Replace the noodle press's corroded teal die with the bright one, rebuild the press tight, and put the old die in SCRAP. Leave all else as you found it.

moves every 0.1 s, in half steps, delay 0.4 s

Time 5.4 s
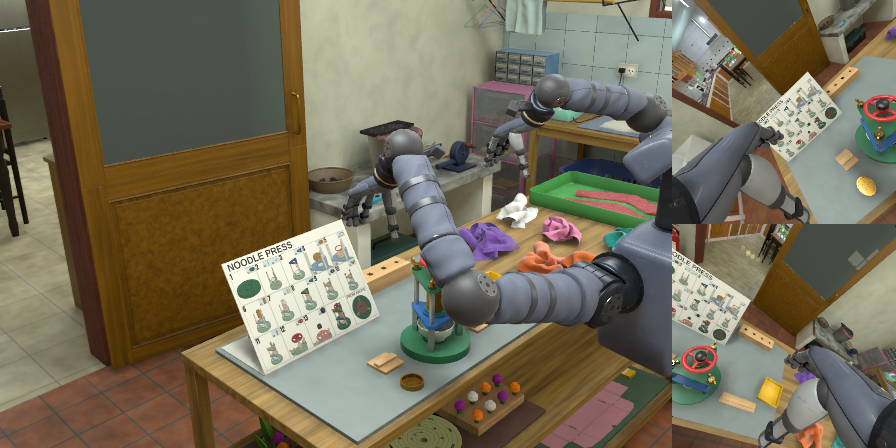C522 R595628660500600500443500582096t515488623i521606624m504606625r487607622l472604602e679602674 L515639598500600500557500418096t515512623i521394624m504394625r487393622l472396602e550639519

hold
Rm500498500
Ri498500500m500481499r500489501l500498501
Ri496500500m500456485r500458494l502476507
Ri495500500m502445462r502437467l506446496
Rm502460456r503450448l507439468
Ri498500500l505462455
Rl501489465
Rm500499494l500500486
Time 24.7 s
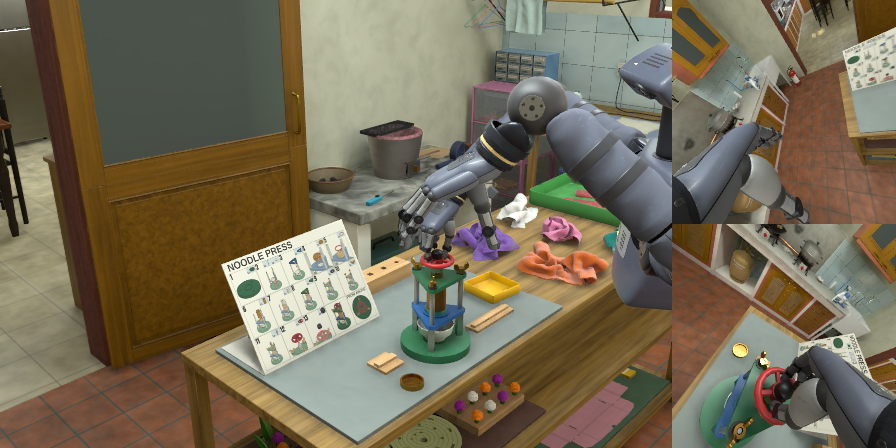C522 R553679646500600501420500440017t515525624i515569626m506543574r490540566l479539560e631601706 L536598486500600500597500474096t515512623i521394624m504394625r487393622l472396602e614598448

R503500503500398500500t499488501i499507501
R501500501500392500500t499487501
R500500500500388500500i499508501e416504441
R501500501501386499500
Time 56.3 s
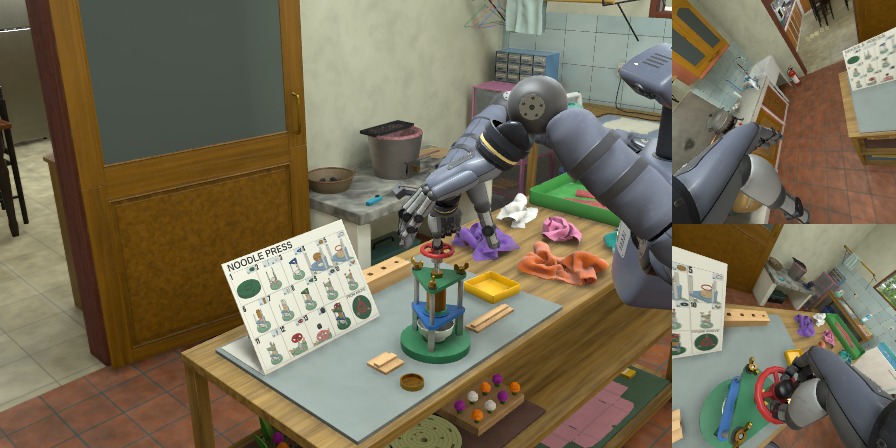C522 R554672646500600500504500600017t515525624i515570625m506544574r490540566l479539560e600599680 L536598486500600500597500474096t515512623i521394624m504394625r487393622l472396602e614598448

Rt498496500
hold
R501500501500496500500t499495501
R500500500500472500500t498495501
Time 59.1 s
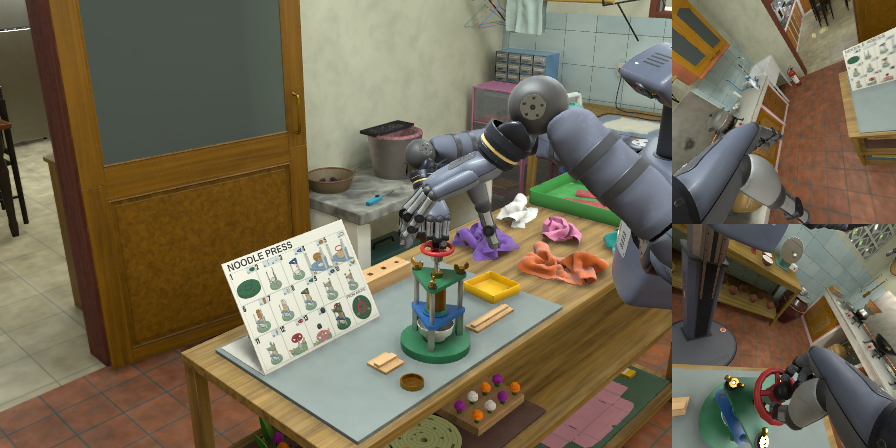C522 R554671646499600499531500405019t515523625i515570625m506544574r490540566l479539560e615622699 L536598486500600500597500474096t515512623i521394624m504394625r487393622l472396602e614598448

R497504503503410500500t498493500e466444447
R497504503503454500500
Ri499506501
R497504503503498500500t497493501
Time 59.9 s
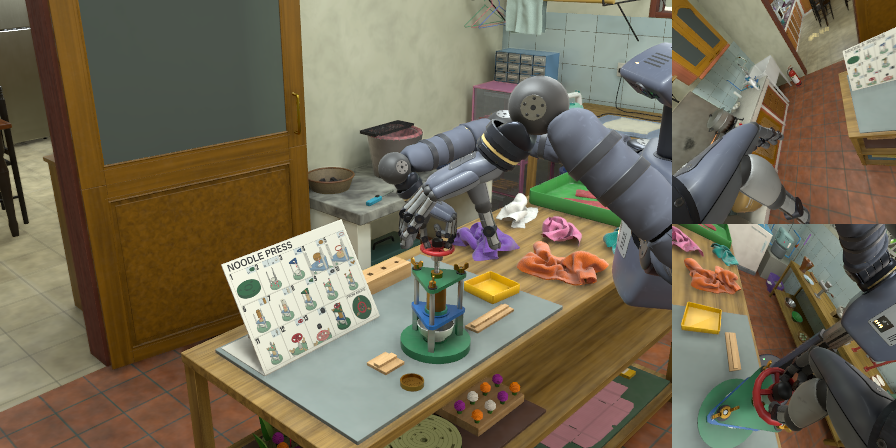C522 R554670646500600499600500500019t516523624i515569625m506544574r490540566l479539560e596611679 L536598486500600500597500474096t515512623i521394624m504394625r487393622l472396602e614598448

R499492501501524501500
R499484501503548500500t498494500
R500482503501572499500e524492530
R500488503500588500500t500499500i500499500e537492545
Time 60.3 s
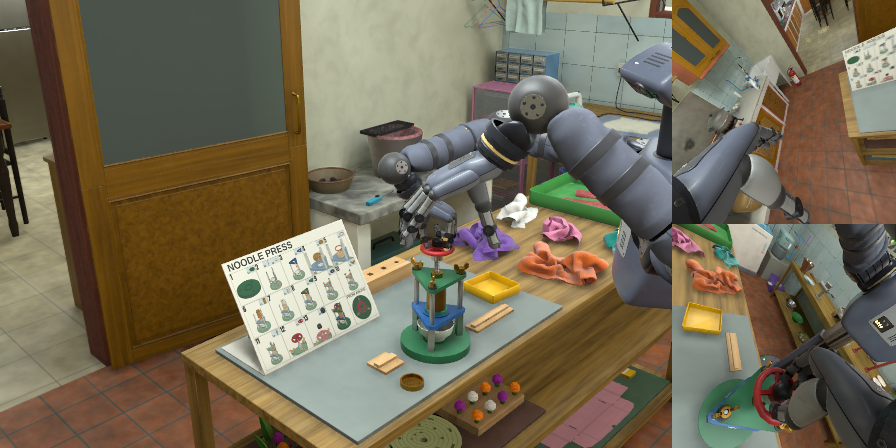C522 R554670646500600499600500500019t515523625i515570625m506544574r490540566l479539560e596611678 L536598486500600500597500474096t515512623i521394624m504394625r487393622l472396602e614598448

R501494501501600501500t501505499i500495499e549498558
R501496501500608500500t502506500i501495499
R501498501499610501500e575496570
R501500501499610501500
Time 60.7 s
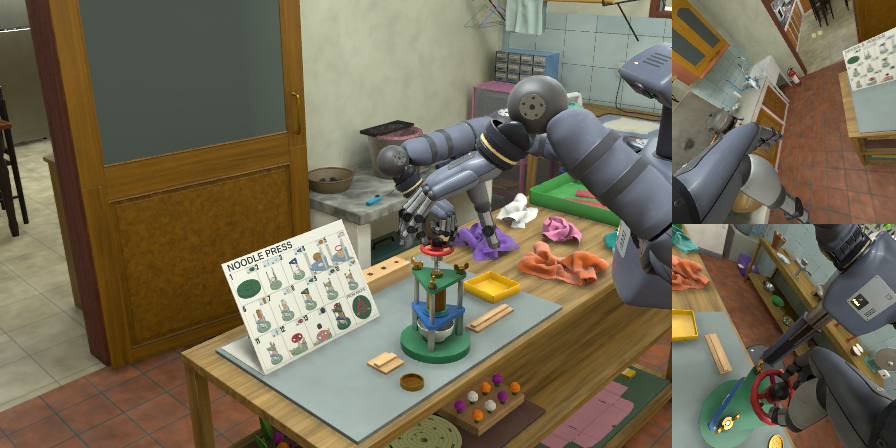C522 R554667646500600500594500466028t513517625i514576626m506544574r490540566l479539560e599610682 L536598486500600500597500474096t515512623i521394624m504394625r487393622l472396602e614598448

R500498500500608500500e584480556
R500498500500606500500
R501500499500602503500
R501500499500594503500e557462519
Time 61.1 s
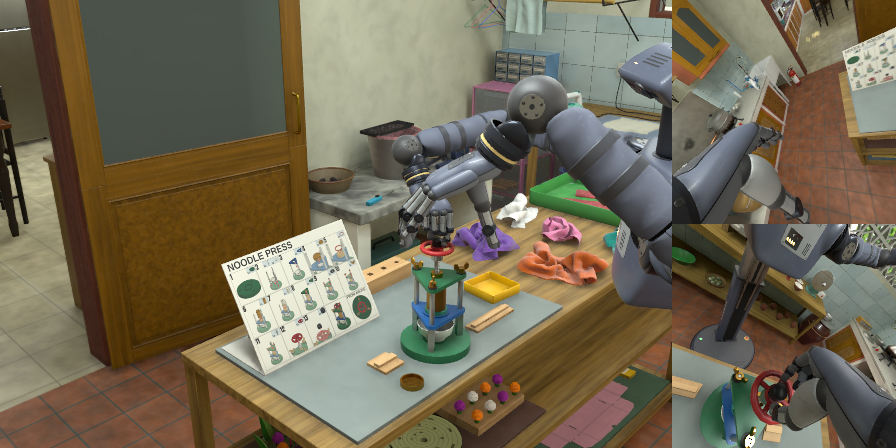C522 R554667646500600500541500409020t515522625i515571625m506544574r490540566l479539560e612610696 L536598487500600500597500474096t515512623i521394624m504394625r487393622l472396602e614598448

R500498500500578500500e537446502
R500500500500566500500e520438490
R500500497500560500500
R500500497500558500500
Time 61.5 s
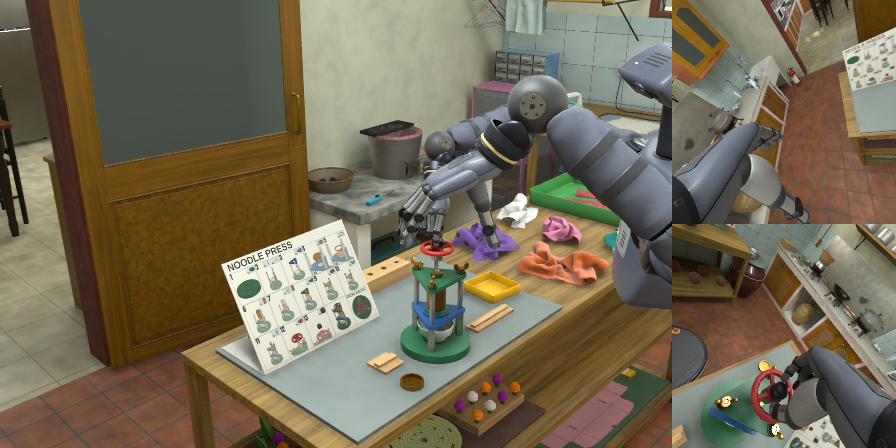C522 R554667646501600500462501407020t515523625i515571625m506544574r490540566l479539560e628605706 L536598486500600500597500474096t515512623i521394624m504394625r487393622l472396602e614598448

R501500499500558500500e498460480
R501500501500556500500e498492494
R500500503500554500500e493516504
R499500501500566500500e478532506
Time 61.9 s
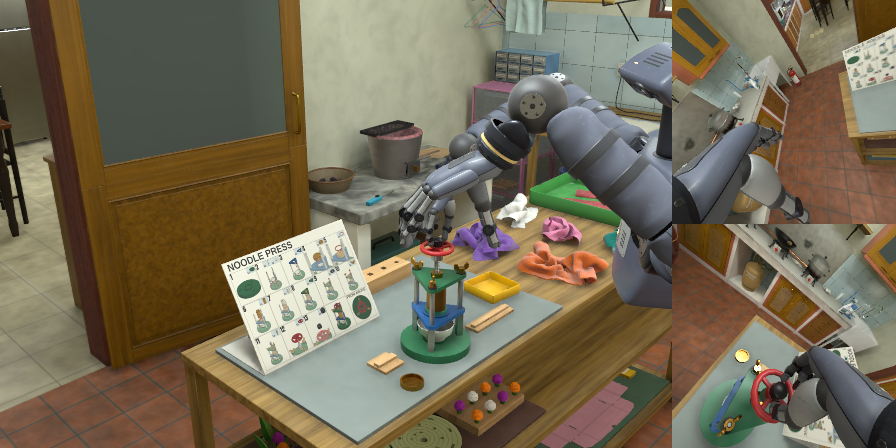C522 R554667646500600500420500440020t515523625i515571625m506544574r490540566l479539560e634592705 L536598486500600500597500474096t515512623i521394624m504394625r487393622l472396602e614598448

R499500501500584500500e459544499
R497498500500598500500e439528479
R499500499500606500500
R497500497500608500500
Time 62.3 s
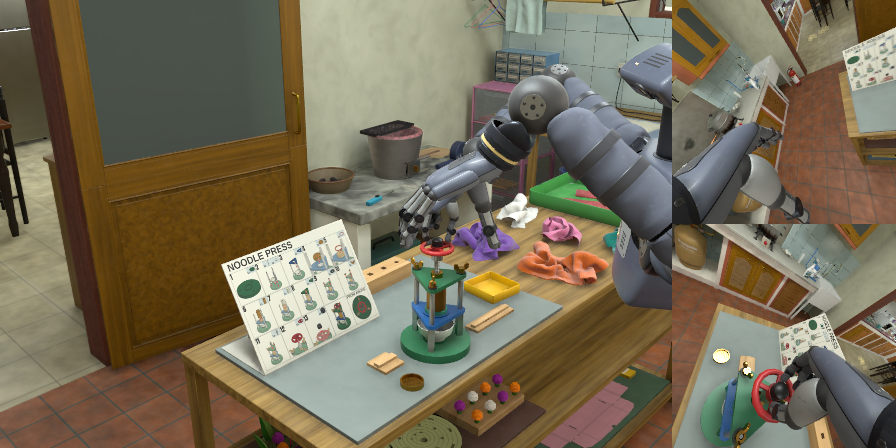C522 R554667646501600500403501478020t515523625i515571625m506544574r490540566l479539560e633589703 L536598486500600500597500474096t515512623i521394624m504394625r487393622l472396602e614598448

R499500499501610499500e417484427
R501502499501610499500e423480419
R501504499501610499500e432490424
R500510500500610497500
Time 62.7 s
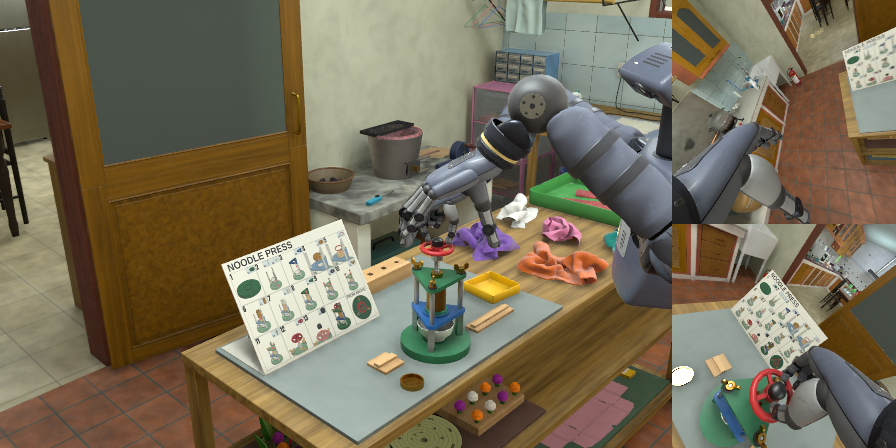C522 R554667647500600499412501547020t515523625i515571625m506544574r490540566l479539560e621594698 L536598487500600500597500474096t515512623i521394624m504394625r487393622l472396602e614598448

R500518500500610497500
R500522500501592499500
R500516500500548500500
R501508501500496500500
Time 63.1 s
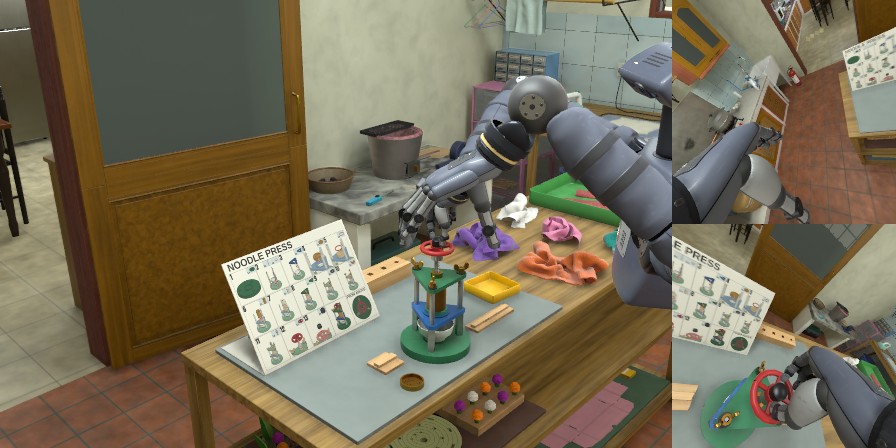C522 R554667646499600500475500597020t515523625i515571625m506544574r490540566l479539560e605592683 L536598486500600500597500474096t515512623i521394624m504394625r487393622l472396602e614598448

R503504500500440500500
R501502501500402500500
R501500501500390500500i499501501e548478551
R501500501499388499500t499497500
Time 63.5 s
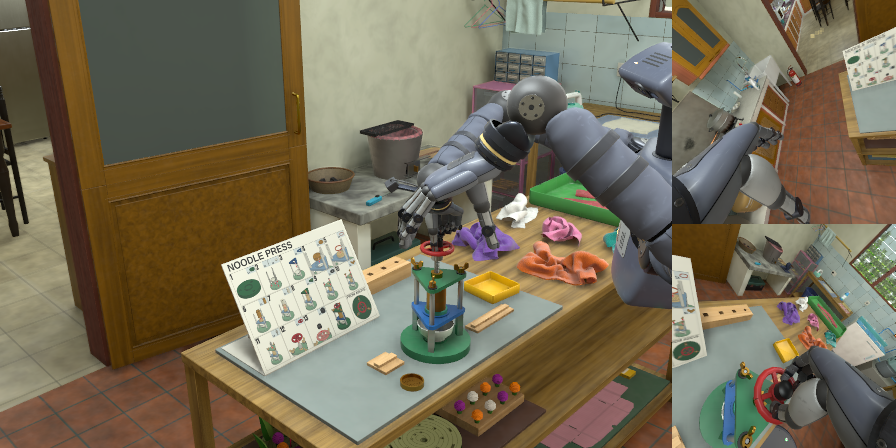C522 R553670646500600500538500593017t514525625i516570625m506544574r490540566l479539560e597598675 L536598486500600500597500474096t515512623i521394624m504394625r487393622l472396602e614598448

R500498500499388499500e568492568
R501498501499388501500t498496500i499502500
R503498500499388501500t498496500e585510572
R503498500500392500500
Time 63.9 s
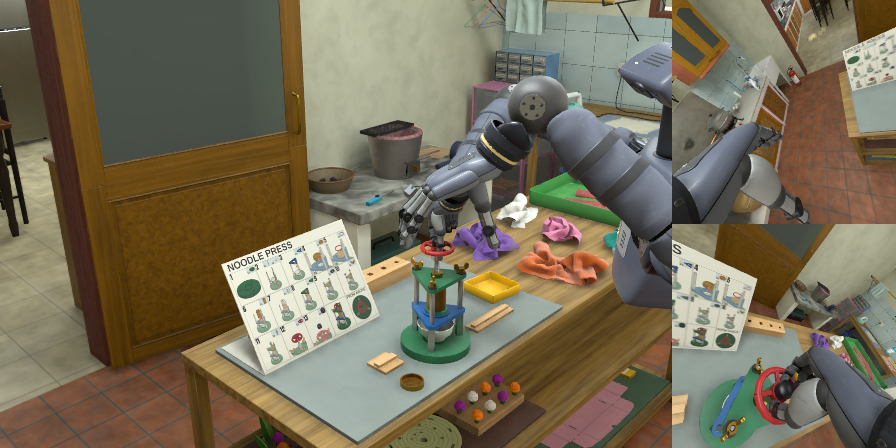C522 R554671646500600500477500597017t516525625i515569625m506544574r490540566l479539560e604595683 L536598486500600500597500474096t515512623i521394624m504394625r487393622l472396602e614598448

R503500500499402501500t498495500e575518551
R501500501499408501500
R501500501499418501500t498494501i500502500
R501500501497430500500t498493501
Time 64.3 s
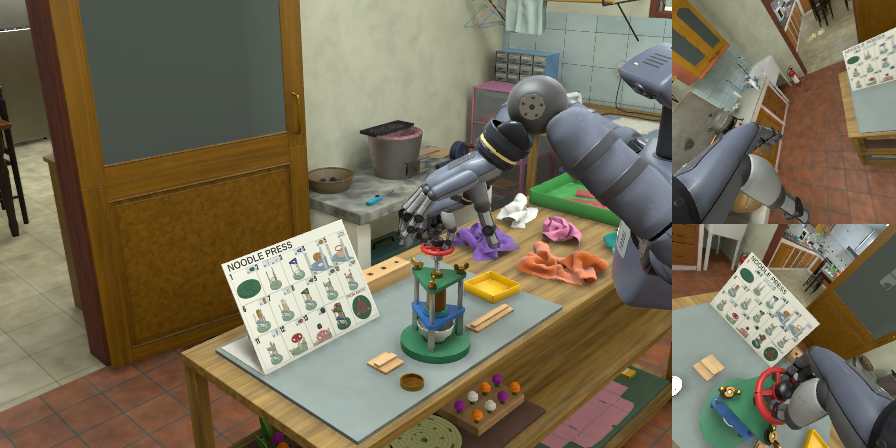C522 R553671646501600500411501546016t516525624i515569626m506544574r490540566l479539560e620595698 L536598486500600500597500474096t515512623i521394624m504394625r487393622l472396602e614598448

R500500503497436500500t498493501
R500500503499438501500t498492501e508532512
R500500503500436500500i500503500e499558514
R500502503499434499500t498492501e491572511
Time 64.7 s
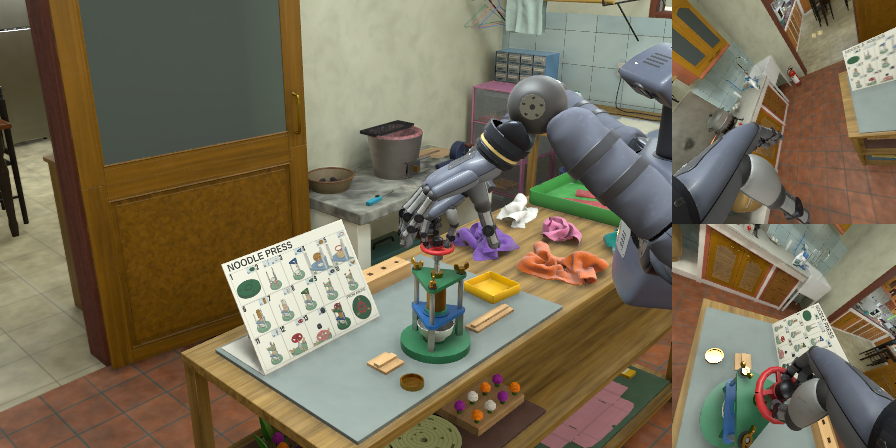C522 R554670646500600501402500478016t515526623i515570626m506544574r490540566l479539560e632599706 L536598486500600500597500474096t515512623i521394624m504394625r487393622l472396602e614598448

R500502503499430499500e477578501
R500502503499416499500t498492501e462574491
R500502503499402499500i499504500
R500504503499392499500t499491501
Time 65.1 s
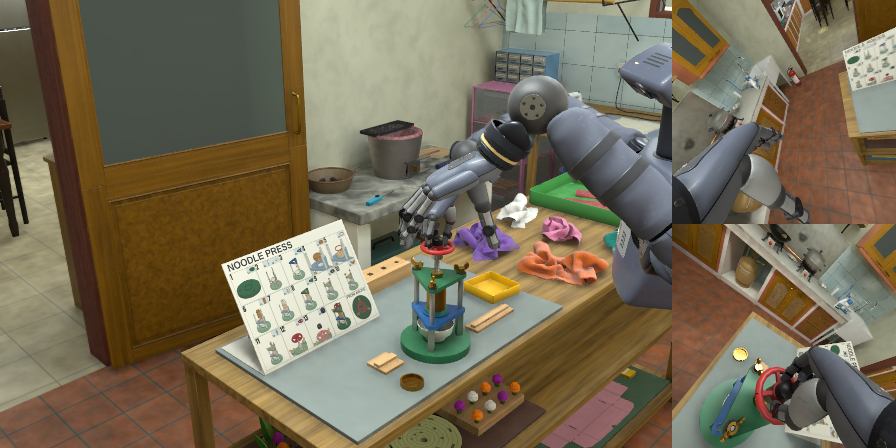C522 R554670646500600501424500435017t515525624i515569625m506544574r490540566l479539560e634606709 L536598486500600500597500474096t515512623i521394624m504394625r487393622l472396602e614598448

R500504503499388499500e417514448
R499504501499388499500i499505501
R499504501501388499500t499490501e418492431 Le501500501
R499504501501388499500
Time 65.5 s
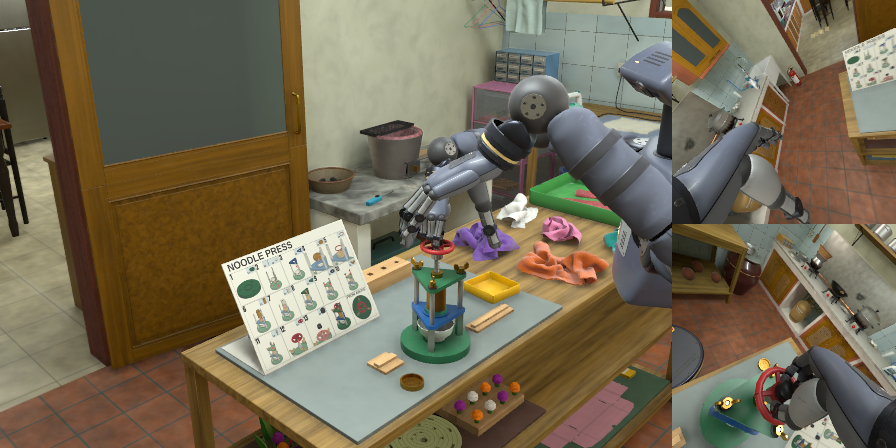C522 R554670646500600501478501403017t515525624i515569625m506544574r490540566l479539560e626620706 L536598486500600500597500474096t515512623i521394624m504394625r487393622l472396602e614598448

R499504501501388499500e436482431
R499504499501388499500t498489501i499506501e447446432
R499504501501394499500i499507501e457434437
R499502501501432499500
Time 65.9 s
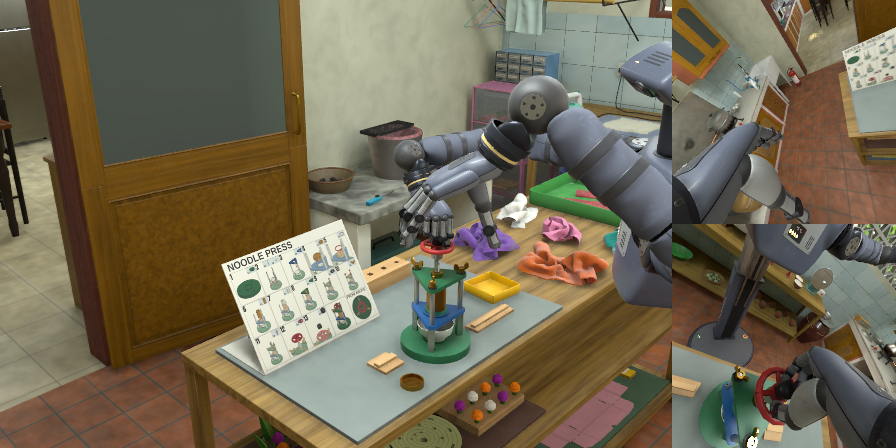C522 R554670646499600500558501419017t515525624i515568625m506544574r490540566l479539560e608621694 L536598486500600500597500474096t515512623i521394624m504394625r487393622l472396602e614598448

R500502500501476499500
Rt499488501i500508501
hold
Rt499488502i499509502
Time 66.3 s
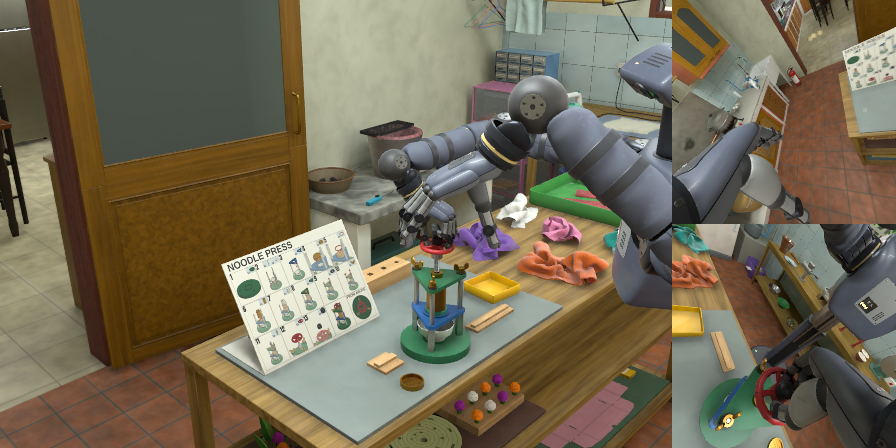C522 R554670646499600499599501489017t515525624i515568625m506544574r490540566l479539560e597612680 L536598486500600500597500474096t515512623i521394624m504394625r487393622l472396602e614598448

hold
R497504500500500500500i499510501
R497504500t500488501
R499492499i499511500e498486494
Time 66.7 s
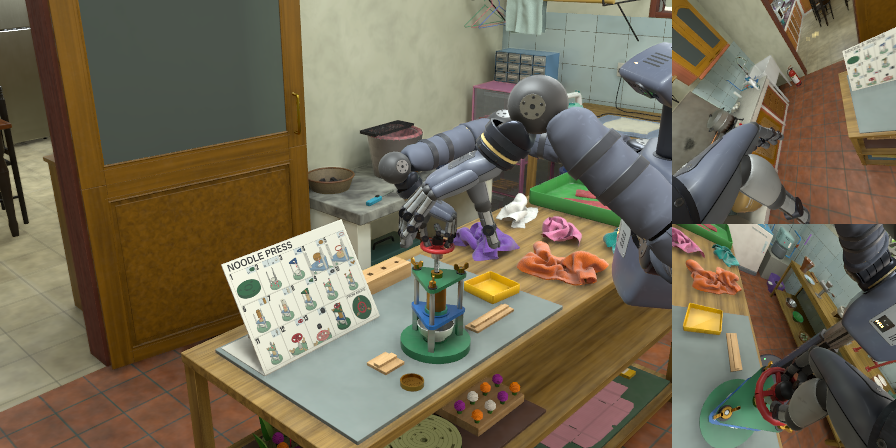C522 R554670647500600500600500500017t514524624i516568625m506544574r490540566l479539560e596611679 L536598487500600500597500474096t515512623i521394624m504394625r487393622l472396602e614598448

R500476500t500487500e503466495
R500462500496518501500i498511501e511468506
R500458500490544501500i499504500e521484524
R503470503484568503500t500506499i500494499e537498548
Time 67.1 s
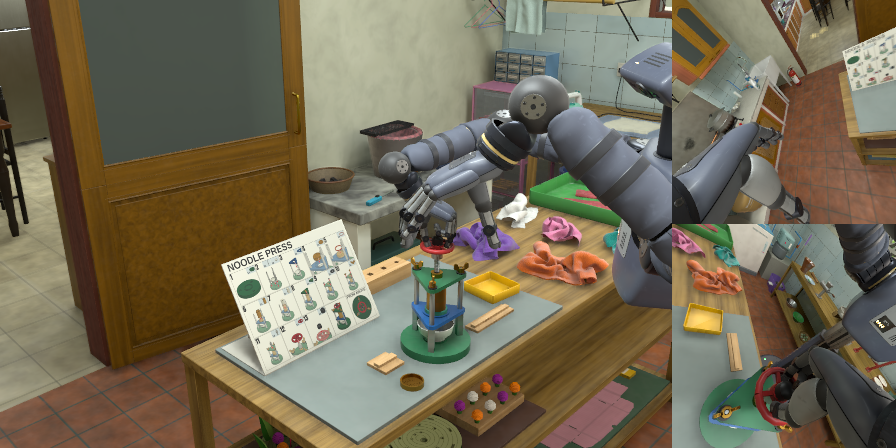C522 R554670646500600500600500500017t514524625i516568625m506544574r490540566l479539560e596611678 L536598486500600500597500474096t515512623i521394624m504394625r487393622l472396602e614598448

R504488507480584507500t501510499i501492499
R505498506478590511500t501510500
R505500503479592516500t500505500
R506500500483588517500i500498500e596512578
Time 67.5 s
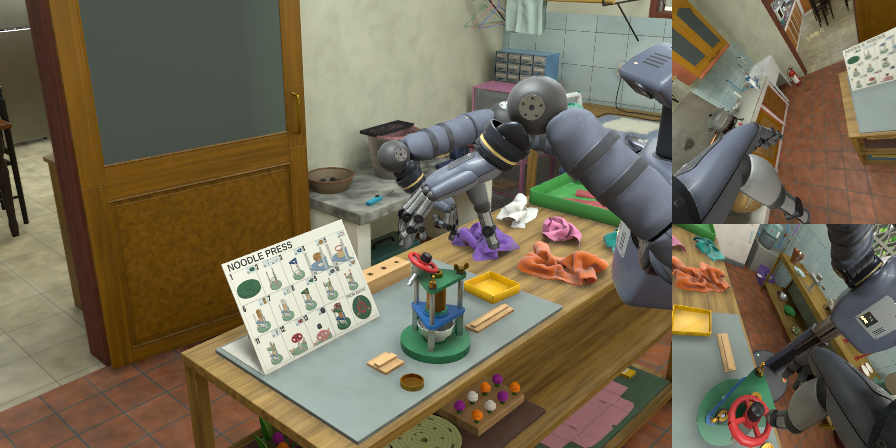C522 R554663646499600497599500484034t514512625i514579626m506544574r490540566l479539560e598605680 L536598486500600500597500474096t515512623i521394624m504394625r487393622l472396602e614598448

R507500496488578516500
R507500496491564514500e577498544
R503500497494552514500
R501502499497538511500
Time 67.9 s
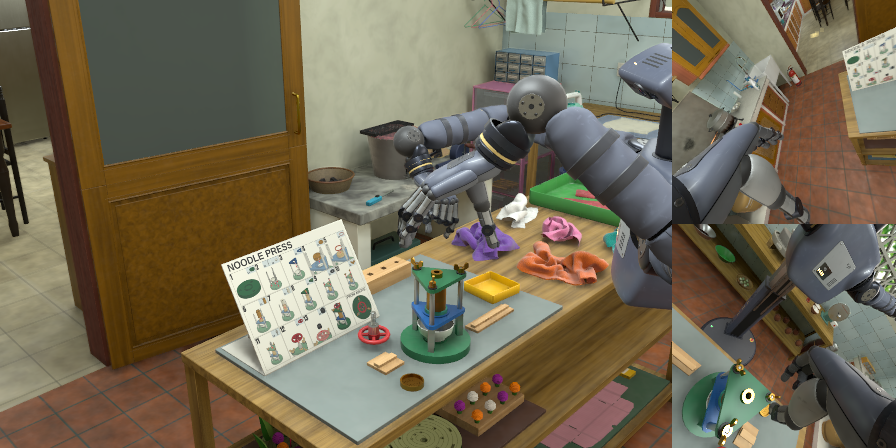C522 R554662647484598487568501427020t515522625i515571625m506544574r490540566l479539560e614608697 L536598487500600500597500474096t515512623i521394624m504394625r487393622l472396602e614598448

R501502499498524507500
R501500499498512504500
R500500500499504501500
R500500500
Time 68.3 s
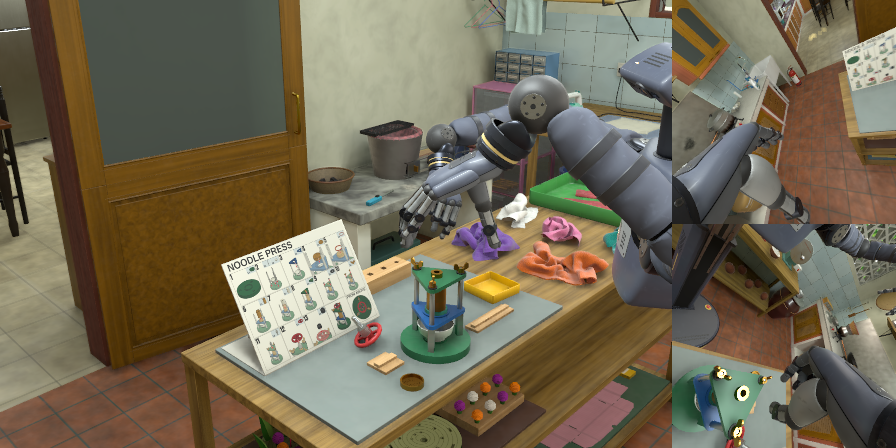C522 R554661646468594493523500403019t515523625i515570625m506544574r490540566l479539560e630608707 L536598486500600500597500474096t515512623i521394624m504394625r487393622l472396602e614598448

hold
R500500500500500500500
hold
hold
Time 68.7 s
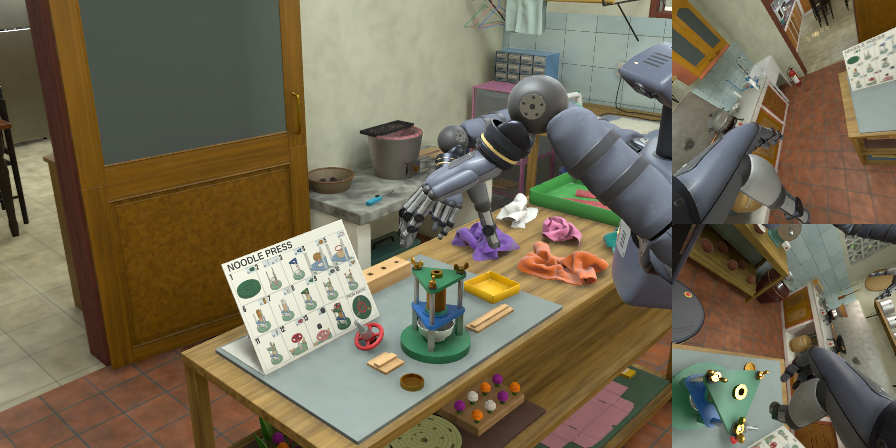C522 R554662646464593495512500401019t515523625i515570625m506544574r490540566l479539560e634608709 L536598486500600500597500474096t515512623i521394624m504394625r487393622l472396602e614598448

hold
hold
hold
hold
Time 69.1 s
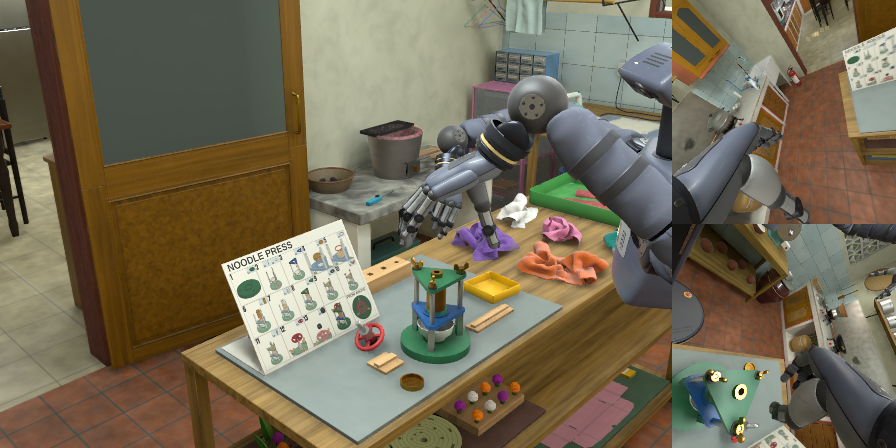C522 R554662646464593495512500401019t515523625i515570625m506544574r490540566l479539560e634608709 L536598486500600500597500474096t515512623i521394624m504394625r487393622l472396602e614598448

hold
R503498500500512497500t500502500
R506498500502526496500t501512497i501490498m500500499r500500498l500500499
R508500501500544494500t500504500i499497500m500499500r500499500
R513504499499558493500t501510498i501492498m500500499r500500499e530466503
R513506499498564491500t502520493i503481493m500500497r500500498l500501498e524452497
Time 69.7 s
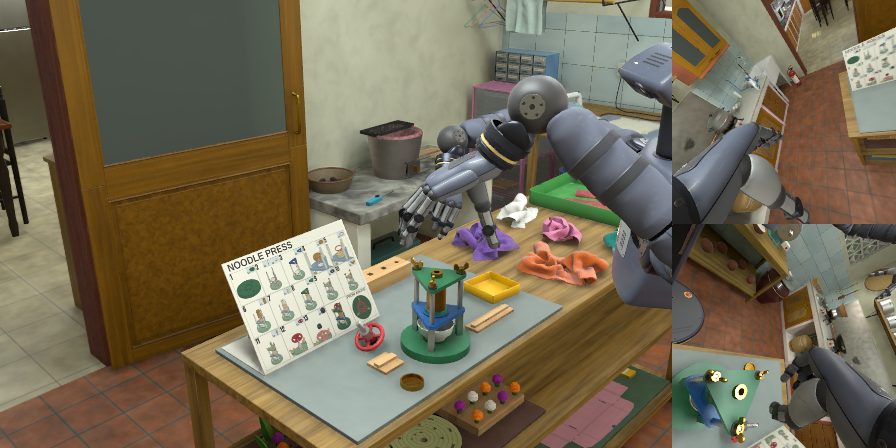C522 R554662646464593495512500401019t515523625i515570625m506544574r490540566l479539560e634608709 L536598486500600500597500474096t515512623i521394624m504394625r487393622l472396602e614598448

R511506501496566490500t500502500i500497500m500501500r500501500l500500501e517450493
R511508501495566491500t499490503i498508503m500500502r500500501
R511510501493564493500t499486504m500500502e503476492
R511512501493562493500e497506500
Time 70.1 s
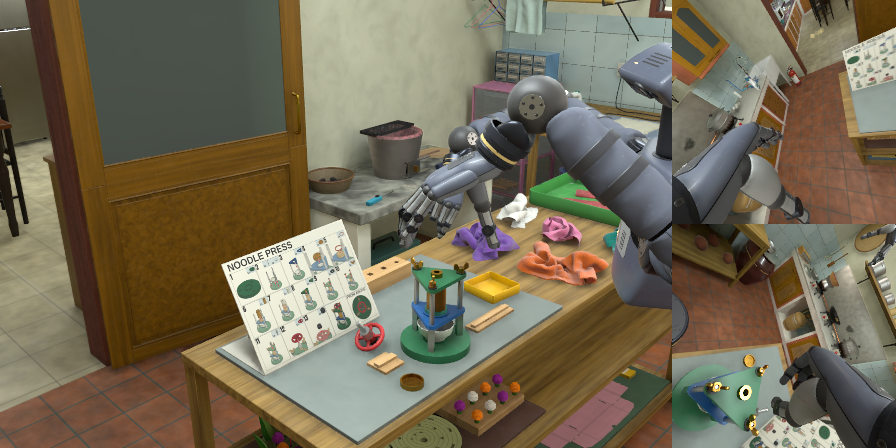C522 R556662647469595506480500402009t515530624i515565625m506543574r490540566l479539559e639604710 L536598487500600500597500474096t515512623i521394624m504394625r487393622l472396602e614598448

R511514503493566493500e494528508
R511514506492574494500e490538509
R512516505489580497500e479528500
R514518504487586498500e469510492
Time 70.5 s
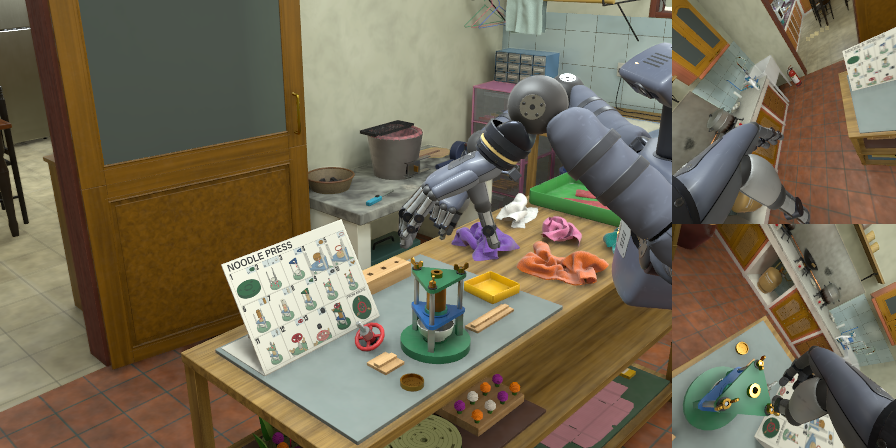C522 R559664647481597516436500423009t515530624i515564625m506544574r490540566l478539560e641595708 L536598486500600500597500474096t515512623i521394624m504394625r487393622l472396602e614598448

R515520505487588498500e458504486
R515522505487588501500e452502482
R515524505489584502500e449502479
R515524505490574504500e452504476
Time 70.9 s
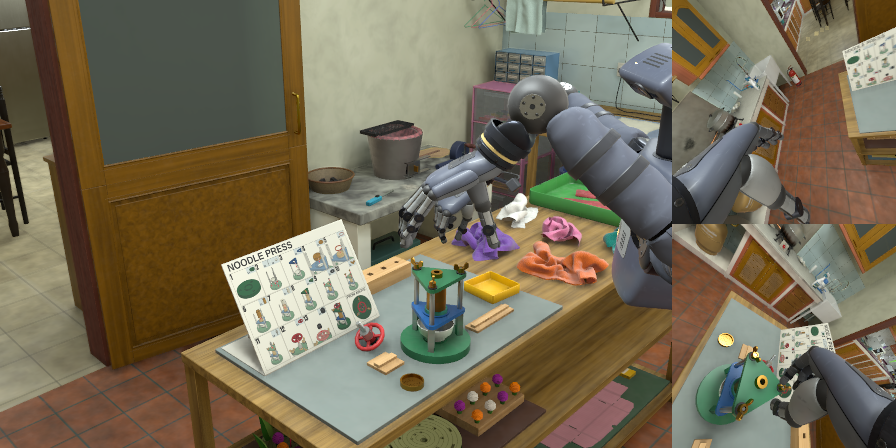C522 R562668648495599516405500468013t515527625i515566625m506544574r490540566l478539560e639602709 L536598487500600500597500474096t515512623i521394624m504394625r487393622l472396602e614598448

R512522505493562504500
R511522503494550502500
R510522502494538502500
R507518502497524503500
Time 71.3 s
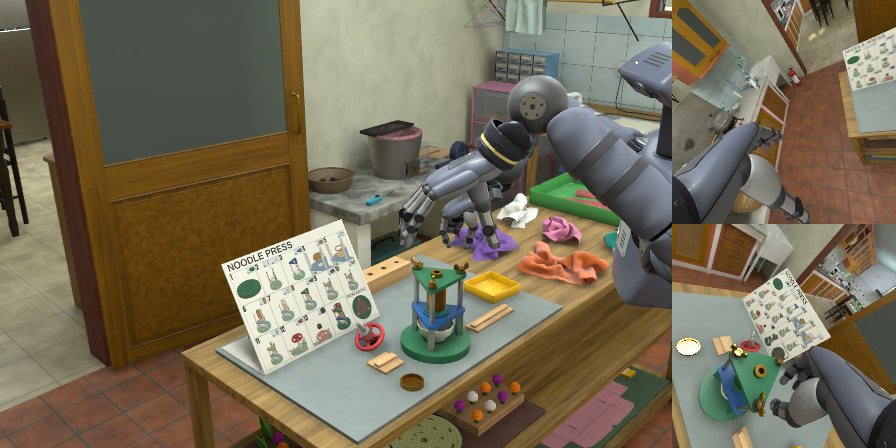C522 R566672649502600507405500532013t515527625i515566625m506544574r490540566l478539560e629603706 L536598486500600500597500474096t515512623i521394624m504394625r487393622l472396602e614598448

R503514503499512501500
R501508501
hold
hold
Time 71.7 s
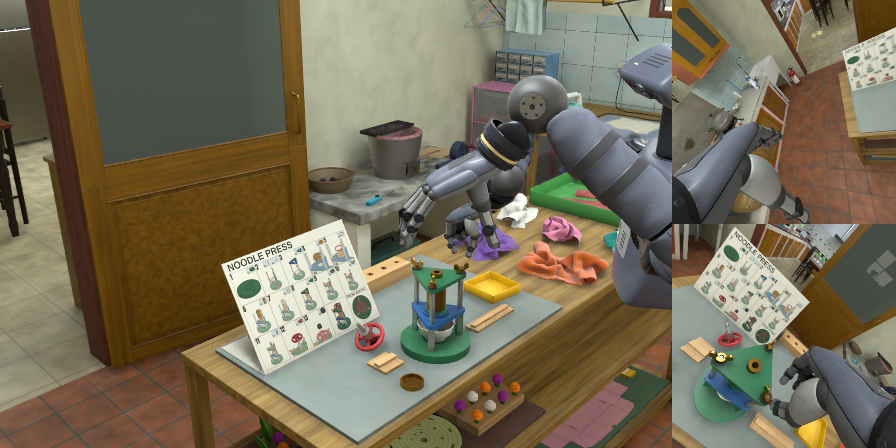C522 R569677650500600501425500566013t515527625i515566625m506544574r490540566l478539560e622605702 L536598486500600500597500474096t515512623i521394624m504394625r487393622l472396602e614598448

hold
hold
hold
R500510500500502500500t500504499i500498499
R500520500t500509498i501492498m500500498r500500499l501500498
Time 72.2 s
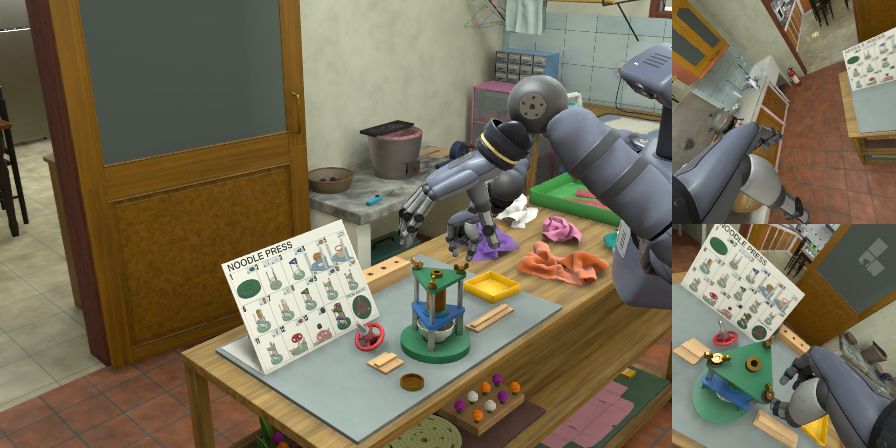C522 R569679650500600500429500570013t515527625i515566625m506544574r490540566l478539560e621607702 L536598486500600500597500474096t515512623i521394624m504394625r487393622l472396602e614598448

R500526500500502500500t500504499i500498499m500499500r500500501l501500500
R500526500t501508498i501493498m500500499r500500498l500500498
R500522500t501513496i502488496m500500497r500500497l500500497e491504492
R500512500500496500500t501514496i502487496m500500497l501500497e497500497
R500504500500470500500t500509497m500500497r500500497l501501497e525500516
